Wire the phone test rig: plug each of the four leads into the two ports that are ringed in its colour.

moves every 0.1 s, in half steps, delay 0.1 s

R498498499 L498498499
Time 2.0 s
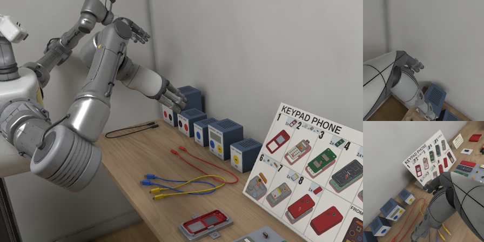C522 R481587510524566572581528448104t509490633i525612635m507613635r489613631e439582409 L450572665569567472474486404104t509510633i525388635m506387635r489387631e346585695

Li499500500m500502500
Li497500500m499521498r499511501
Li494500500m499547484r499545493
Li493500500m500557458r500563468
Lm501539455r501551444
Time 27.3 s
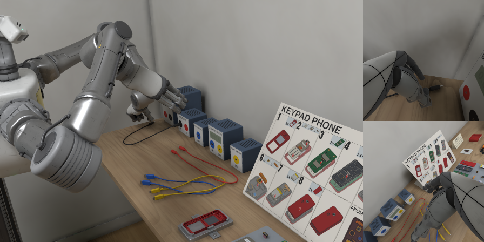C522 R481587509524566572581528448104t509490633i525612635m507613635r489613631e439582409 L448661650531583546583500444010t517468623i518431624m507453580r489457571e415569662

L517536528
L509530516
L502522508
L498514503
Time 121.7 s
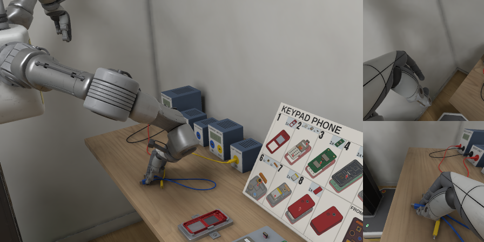C522 R459664527451587491484501599000t517539635i517560637m506547580r489543571e455565451 L386561620508600497513496401010t517468622i518431623m507453580r489457571e366481671

R496456500t502520492i504480491m500500496r500500497
R497460501t501514495i502487495r500500497
R499476502t501513495m500500497r500500497
Rt501513496m501500497r500500497
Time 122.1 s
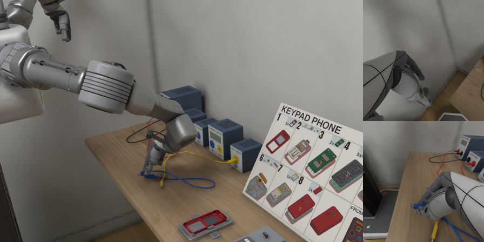C522 R459656527451587491484501599000t517540634i518559636m506547576r489543568e453560450 L385561620508600497513496401010t517468622i518431623m507453580r489457571e366481671

R497498501t501513496m501500497r500500497
Rt501514496m500500497r500500497
Rt501514495m500500497r500501497
Rt501514495m500500497r500501497
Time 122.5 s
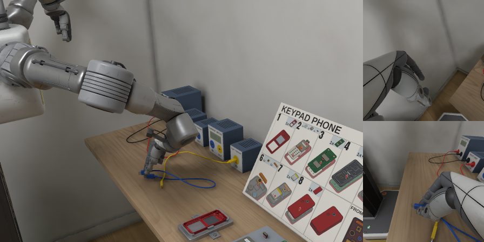C522 R459656527451587491484501599000t517540634i518558636m507547572r489544564e453560450 L385561620508600497513496401010t517468622i518431623m507453580r489457571e366481671

R497496501498504499500t501514495m500500497r500501497
R499492502494510499500t501513496m500501497r500501498
R501488503489520499500t501513496
R503484504485528498500t501513496m500501498r500502499e492472493
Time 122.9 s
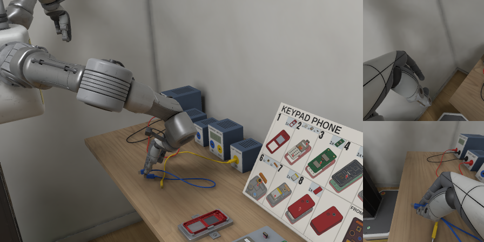C522 R459655527450586491491505600000t517539634i518558636m507548569r489545561e452558449 L386561620508600497513496401010t517468622i518431623m507453580r489457571e366481671

R503482506483532497500t501514495e490466492
R505482507482534499500t501515495i502486495e493470496
R509484509481536501500t501518494i503483493
R510486510481534501500t502520492i504480491
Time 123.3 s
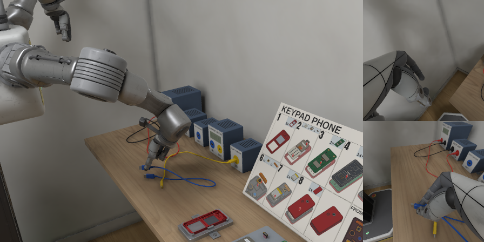C522 R461652528449586492516518597000t517540634i518558636m507548567r489547560e451552447 L385561620508600497512496401010t517468622i518431623m507453580r489457571e365482671

R510486510483534502500t502523491i504478490
R510488510482534504500t502521492i504480491
R510488510483536506500t501513496i502488495
R511490513483536506500t501513496
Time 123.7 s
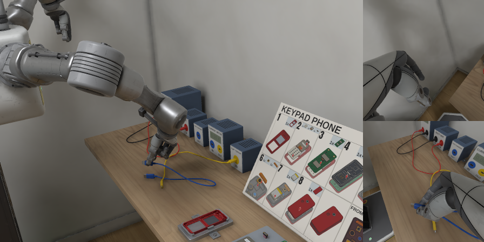C522 R463650530444583495538531587000t517540634i518558636m507548567r489547560e450549447 L385561620508600497513496401010t517468622i518431623m507453580r489457571e365482671

R511490513483534506500t501516495i503484494
R514492512484534507500t501519493i503481492
R514492512484534509500t502522492i504479491
R514494512485534510500t502519493i504481492
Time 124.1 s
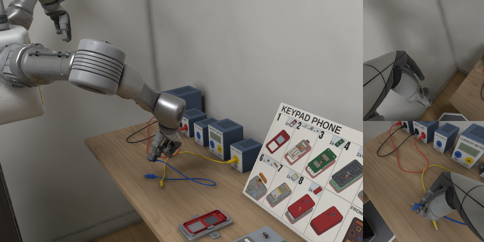C522 R466648533439579499556543571000t517540634i517558636m507548567r489547560e451549448 L385561620508600497513496401010t517468622i518431623m507453580r489457571e365482671

R514494512485534510500t501513496i503487495
R516494513487534511500t501512496
R516496513486534513500t501512496
R516498513488534514500t501513496
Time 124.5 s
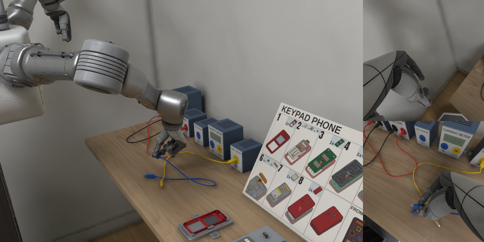C522 R470647536433574508566555551000t517540634i520559636m507548567r489547560e453550450 L385561620508600497513496401010t517468622i518431623m507453580r489457571e365482671

R514498512488534514500t502513496i500487495
R516498513490534515500t502513496
R516498513491534516500
R516498513491534516500
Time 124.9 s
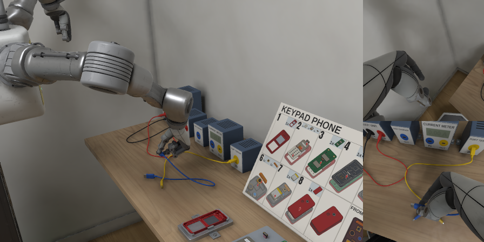C522 R473647539428567520570566529000t517540635i518559636m507548567r489547560e456551453 L385561620508600497513496401010t517468622i518431623m507453580r489457571e365482671

R516500513493534517500e515502518
R514502512493534517500
R516502513495534518500
R514502512496534516500
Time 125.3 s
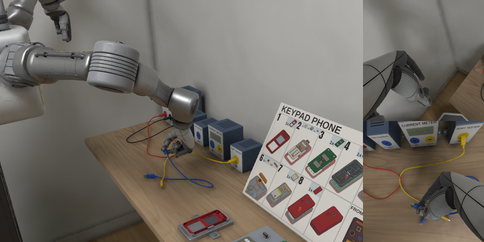C522 R477647542427559535565575508000t517540635i518559636m507548567r489547560e458551456 L385561620508600497512496401010t517468622i518431623m507453580r489457571e365482671

R516502513497534517500
R516504513499534518500
R516504513499534518500
R516504513499536518500
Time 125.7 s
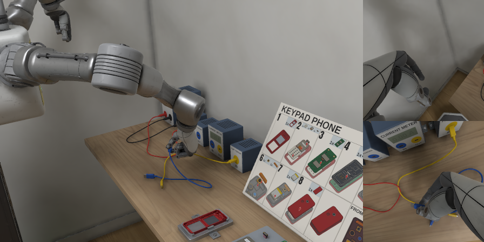C522 R481648545431550552555583492000t517540635i518559636m507548567r489547560e460553457 L385561620508600497512496401010t517468622i518431623m507453580r489457571e365482671

R516506513502536517500
R516506513504534518500
R516506513504534518500
R516508513506534517500
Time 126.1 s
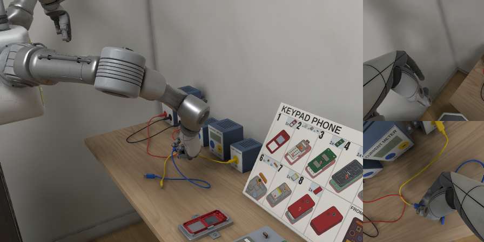C522 R485649549440540569540590482000t517540635i518559636m507548567r489547560e460556458 L385561620508600497513496401010t517468622i518431623m507453580r489457571e365482671

R515510515506534517500
R515510515507534516500
R516508516507534516500e505512507
R516508516510534515500e503514506
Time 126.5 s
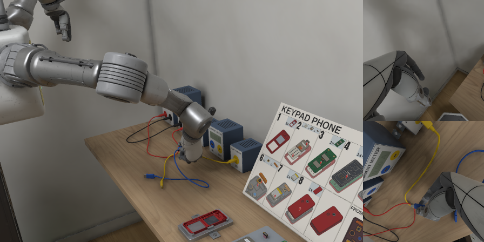C522 R489651553455530584523595479000t517540635i518559636m507548567r489547560e461559459 L385561620508600497513496401010t517468622i518431623m507453580r489457571e365481671

R516510516510534515500e503518504
R516514516513536514500e503520504
R520512518513536514500e503520504
R517514519514534512500t502515495i503486495
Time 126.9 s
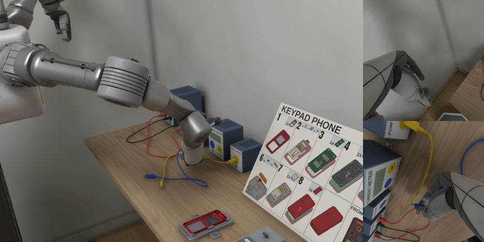C522 R494654557475518595508598484000t517540635i518559636m507548567r489547560e461562459 L385561620508600497513496401010t517468622i518431623m507453580r489457571e365481671

R519514520512534511500t501513495i502487495
R521516521515534510500t501515495i502485494
R524516522514530508500t502514496i502486495
R527516522509522505500t502517494i503483493
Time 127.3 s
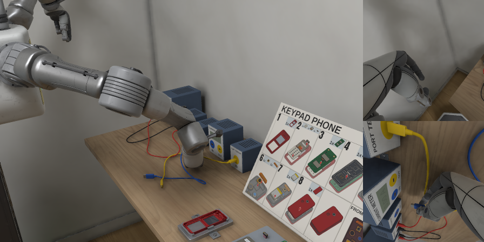C522 R500657561497507600497600493000t517540634i518559636m507548567r489547560e461569460 L385561620508600497513496401010t517468622i518431623m507453580r489457571e365481671

R530514521505514503500t501515495i502485495
R528512520t501514495i502486495
R519508515t501514496
R508502507t502514495i503485494
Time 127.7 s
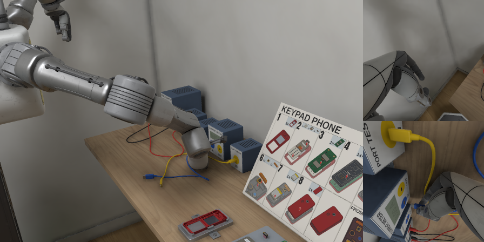C522 R507660565503505600495600495000t517540635i517559636m507548567r489547560e463573464 L385561620508600497513496401010t517468622i518431623m507453580r489457571e365481671

Rt502517494i503482493
Rt502521493i503480492
Rt502523491i504477490
R497500501t503526490i502474488
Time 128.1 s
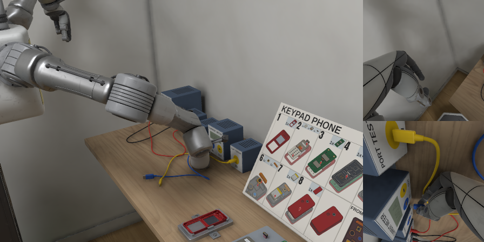C522 R507660565504506600495600494000t517541634i525558636m507548567r489547560e464573464 L385561620508600497513496401010t517468622i518431623m507453580r489457571e365481671

Rt503525490i497475488
Rt503528488i502471486
Rt503530487i505470485
Rt504530487
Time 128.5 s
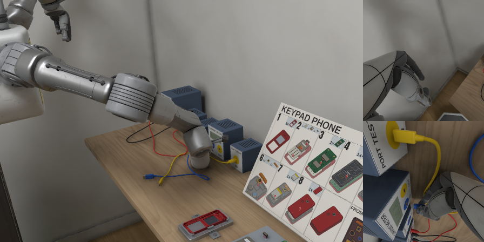C522 R507660565504506600495600495000t517541635i518558636m507548567r489547560e464573464 L385561620508600497513496401010t517468622i518431623m507453580r489457571e365481671

Rt504530487
Rt503530487
Rt504530487
R499500502502498501500t506542477i509458474m500500501
R505500503499498502500t507546473i510455469
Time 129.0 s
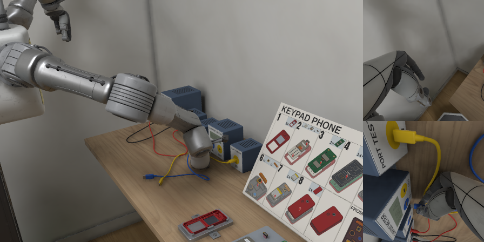C522 R507660565504506600495600494000t517541635i518558636m507548567r489547560e464573464 L385561620508600497513496401010t517468622i518431623m507453580r489457571e365481671

R507500504499500502500t507547472i510454468
R504498505t507546472
Rt507545472m500500499
R499498502503498499500t506544473
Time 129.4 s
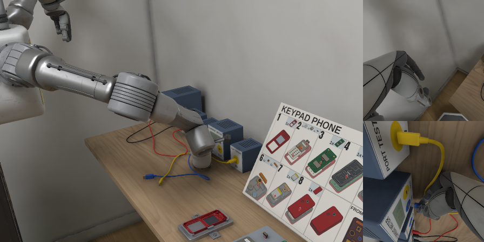C522 R509660566504507600493600493000t518544634i517561637m507548568r489547560e465573466 L385561620508600497513496401010t517468622i518431623m507453580r489457571e365481671

R497498501t505539477i510453471
Rt504532483i508458477r500500499
Rt504535480i509455474
R496496503493500496500t504532483i508458478
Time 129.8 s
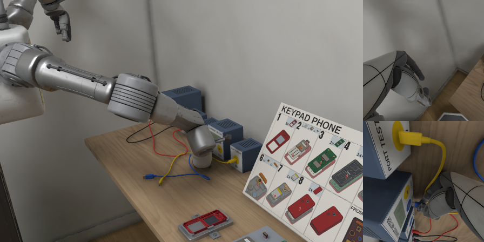C522 R509660566503506600493600494000t518545633i517562637m507548567r489547560e464573466 L385561620508600497513496401010t517468622i518431623m507453580r489457571e365481671

R497492505481500489500t505536479i510454473
R498488508476500485500t504535481i509456475
R494486510478502486500t503528486i507462481
R497486505479502488500t504532483i509458477
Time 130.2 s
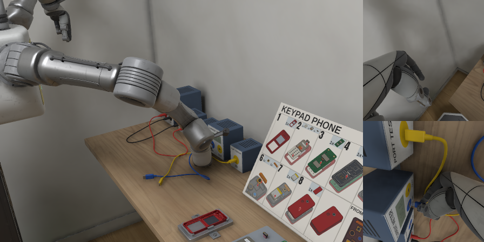C522 R509660567504518598501598482000t518546633i517562637m507548567r489547559e471557476 L386561620508600497513496401010t517468622i518431623m507453580r489457571e365481671

R501486498486502492500t505536479i510454473
Rt506540476i511451469r500500501
R497498498498500499500t505539477i510452470
Rt504532484i509458478m500501499r500501499
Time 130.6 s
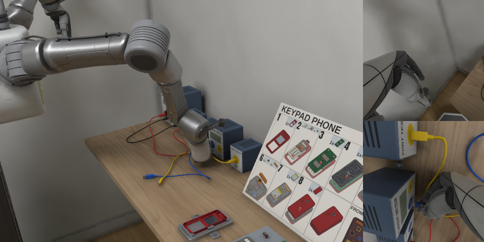C522 R509658567506526596505596474000t518546633i517562637m507548567r489547560e474547485 L385561620508600497513496401010t517468622i518431623m507453580r489457571e365481671

R497498501t503524489i507465484m500501498
Rt501519492i505471488m500501499
Rt502520492
R498498503t502521491i505471488m500499501r500499501
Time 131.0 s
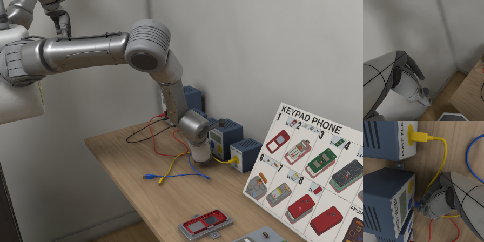C522 R509658567506526596505596474000t518544634i517562637m507550566r489548559e475546486 L385561620508600497513496401010t517468622i518431623m507453580r489457571e365481671

R503498504t502521491
R506498506t502521491
R506496506t502522491m500500501
Rt503526488i505467484
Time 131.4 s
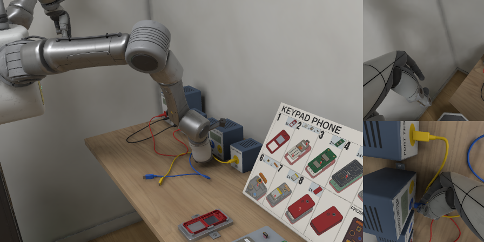C522 R510659567506526596505596474000t517543634i518561637m507549567r489547560e475548485 L385561620508600497513496401010t517468622i518431623m507453580r489457571e365481671

R505496507t504531485i507463481
Rt505535482i508459477
Rt505539478i509455473
R503496506t506542474i511452469
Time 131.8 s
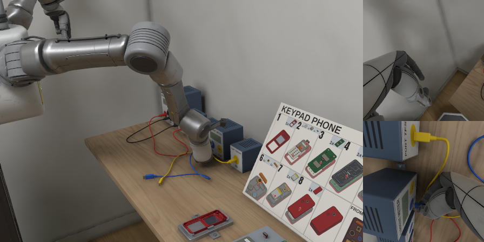C522 R510658567506526596505596474000t517544634i517561637m507549568r489547560e474548485 L385561620508600497512496401010t517468622i518431623m507453580r489457571e365481671

Rt506542475
Rt506543473i511450466
Rt506542474i512449467
R500500504503504502500t506541474
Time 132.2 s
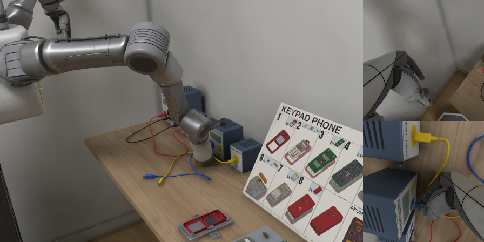C522 R510658567506526596505596474000t518547633i517563637m507549568r489547560e474548485 L385561620508600497513496401010t517468622i518431623m507453580r489457571e365481671

R496502503507510504500t506540475
R495504502510514503500t506540475
R493504501510516503500t506540475
R493504501507512504500t506540474
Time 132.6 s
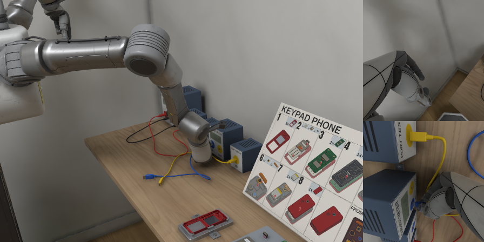C522 R510658567512521597501598479000t518547633i517563637m507549568r489547560e474549484 L385561620508600497513496401010t517468622i518431623m507453580r489457571e365481671

Rt506540474
Rt506540474
Rt506540474
Rt506540475
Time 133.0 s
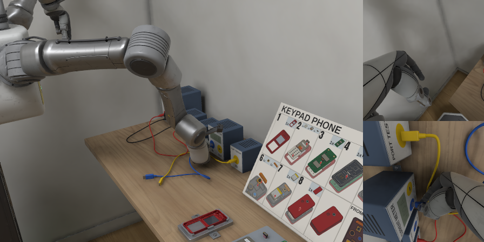C522 R510659567516519597499598481000t518547633i517564637m507549568r489547560e474550484 L385561620508600497513496401010t517468622i518431623m507453580r489457571e365481671

R499500502t506540475
R502500505t506540475
R505500507498500499500t506540474
R509498509t506540474
R510498510497500498500t506540475
